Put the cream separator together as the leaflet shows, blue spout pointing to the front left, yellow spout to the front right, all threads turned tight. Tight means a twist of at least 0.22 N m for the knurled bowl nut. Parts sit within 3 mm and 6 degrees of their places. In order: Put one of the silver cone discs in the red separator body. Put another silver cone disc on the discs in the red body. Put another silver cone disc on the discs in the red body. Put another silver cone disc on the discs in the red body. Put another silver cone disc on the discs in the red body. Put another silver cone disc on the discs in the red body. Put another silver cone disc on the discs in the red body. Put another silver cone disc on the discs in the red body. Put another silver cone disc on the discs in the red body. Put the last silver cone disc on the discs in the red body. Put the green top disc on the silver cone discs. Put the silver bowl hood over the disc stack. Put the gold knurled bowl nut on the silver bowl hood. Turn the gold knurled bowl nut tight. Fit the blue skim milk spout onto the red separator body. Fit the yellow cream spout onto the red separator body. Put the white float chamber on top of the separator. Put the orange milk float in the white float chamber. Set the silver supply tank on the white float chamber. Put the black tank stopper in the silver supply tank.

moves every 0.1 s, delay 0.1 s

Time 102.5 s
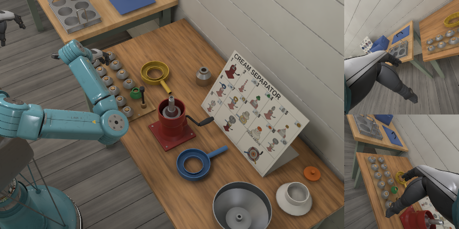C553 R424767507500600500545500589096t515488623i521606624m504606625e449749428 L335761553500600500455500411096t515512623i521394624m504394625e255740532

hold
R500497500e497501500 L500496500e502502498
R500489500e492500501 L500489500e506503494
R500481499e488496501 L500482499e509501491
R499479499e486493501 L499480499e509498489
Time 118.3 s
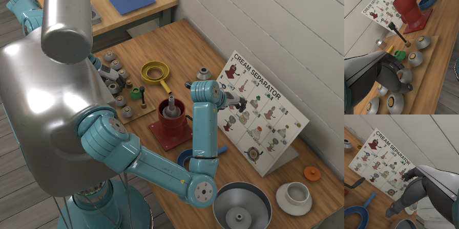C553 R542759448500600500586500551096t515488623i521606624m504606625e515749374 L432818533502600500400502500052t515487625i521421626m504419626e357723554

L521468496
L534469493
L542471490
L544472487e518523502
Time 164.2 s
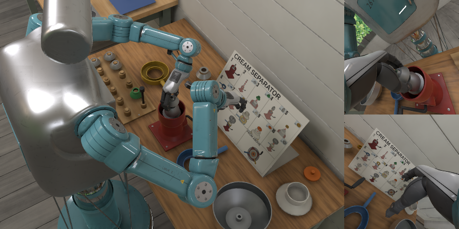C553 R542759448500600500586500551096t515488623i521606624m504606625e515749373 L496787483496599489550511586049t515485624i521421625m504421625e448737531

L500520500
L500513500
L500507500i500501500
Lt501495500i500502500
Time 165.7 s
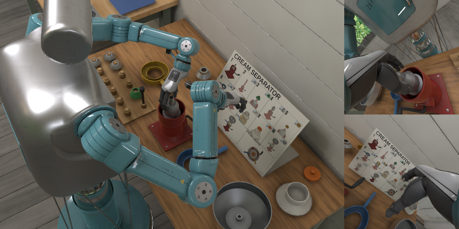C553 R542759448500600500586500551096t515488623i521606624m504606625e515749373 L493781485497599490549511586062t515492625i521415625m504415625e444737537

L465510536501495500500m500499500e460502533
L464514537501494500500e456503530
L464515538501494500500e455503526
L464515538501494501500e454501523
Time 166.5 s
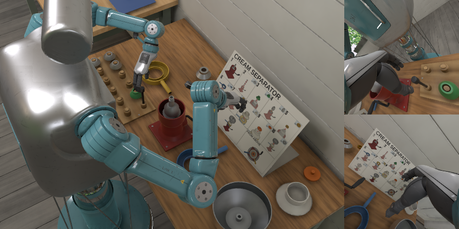C553 R542759448500600500586500551096t515488623i521606624m504606625e515749373 L463792517499600493534507594064t515493625i521414625m504414625e406736558

L464515537501494500500
L464515538501494501500
L464514538501494501500
L463515538501495500500
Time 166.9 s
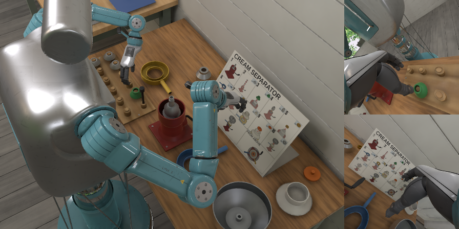C553 R542759448500600500586500551096t515488623i521606624m504606625e515749373 L448798533499600494525506597064t515493625i521414625m504414625e389732560

L463515538501495500500
L464515538501494500500
L464514538502494500500
L463514538502494501500
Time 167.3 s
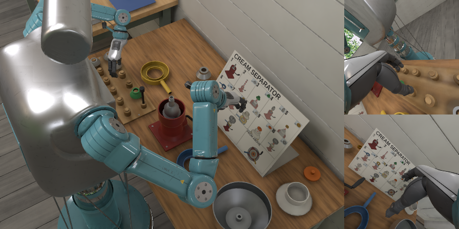C553 R542759448500600500586500551096t515488623i521606624m504606625e515749373 L431805551500600495516505599064t515493625i521414625m504414625e378727561

L463514537501494501500
L464515537501494500500e491493500
L464515538502494500500
L465515538502495500500
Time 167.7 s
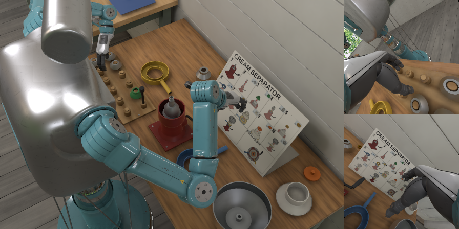C553 R542759448500600500586500551096t515488623i521606624m504606625e515749374 L417810565500600496508504600064t515493625i521414625m504414625e374724560

L468518533501495500500
L473521528501496501500
L482523519501497501500
L491524509
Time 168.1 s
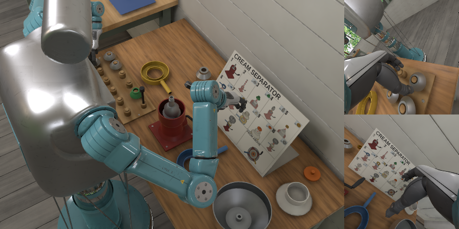C553 R542759448500600500586500551096t515488623i521606624m504606625e515749374 L404819579500600497501503600064t515493625i521414625m504414625e377730559

L497521503
L500515500
L500508500
hold
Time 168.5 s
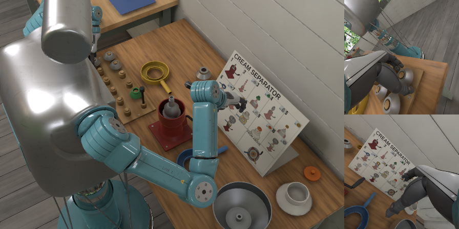C553 R542759448500600500586500551096t515488623i521606624m504606625e515749374 L403826580500600497501503600064t515493625i521414625m504414625e381736558

L500500500501500500500
hold
hold
L500500500t500498500i500503500m500503500
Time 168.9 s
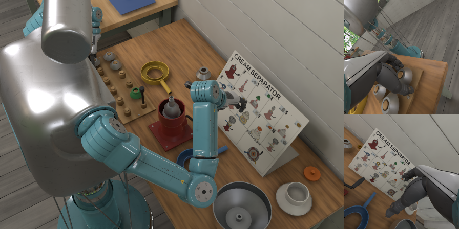C553 R542759448500600500586500551096t515488623i521606624m504606625e515749374 L403826580500600498501502600064t515493625i521414625m504414625e380735558

L499500500t500496500i500505500m500505500
L499500500500499500500i500505500m500505500
Lt500497500i500505500m500505500
Lt500497500
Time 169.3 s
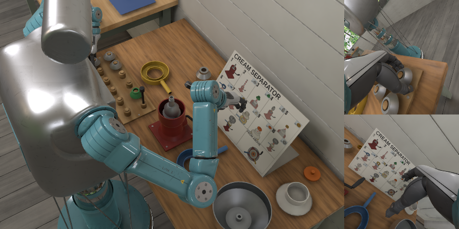C553 R542759448500600500586500551096t515488623i521606624m504606625e515749374 L403826580500600498500502600055t515490625i521419625m504419625e380735558

Lt500501500i500501500m499500500
Lt500497500i500502500m500501500
hold
Lt500496500
L500499500t500496500i500502500m500502500
L500489500
L501477498i500503500
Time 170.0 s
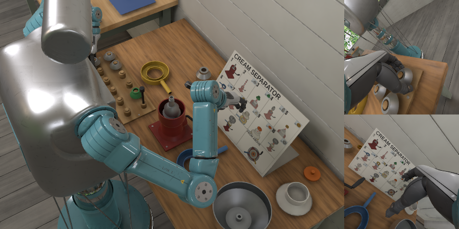C553 R542759448500600500586500551096t515488623i521606624m504606625e515749374 L403824580500600498500502600054t515489625i521421626m504421625e379734558

L506470493
L513469486
L524472475
L533477466
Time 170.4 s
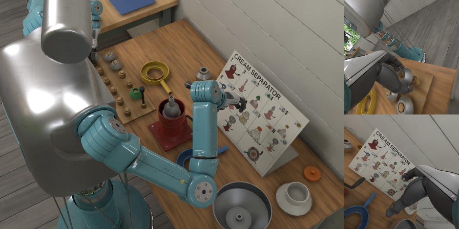C553 R542759448500600500586500551096t515488623i521606624m504606625e515749374 L410811572500600499500501600054t515489625i521421626m504421625e371724560

L537480462
L537481462e503493503
L537481461
L538481461
